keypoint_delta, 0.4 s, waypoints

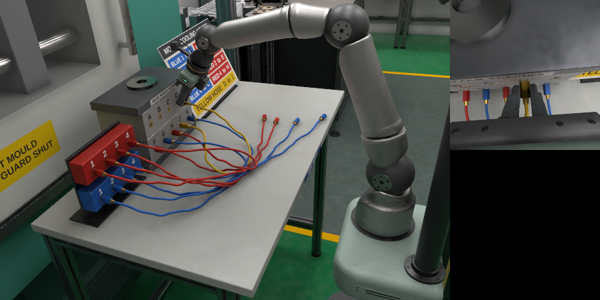R -170 516 1152, -46 86 21, 41 0 91, 16. Base. Camera 664, -4 52 85, 100 8 0

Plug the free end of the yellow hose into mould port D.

R500500500495500488505500512
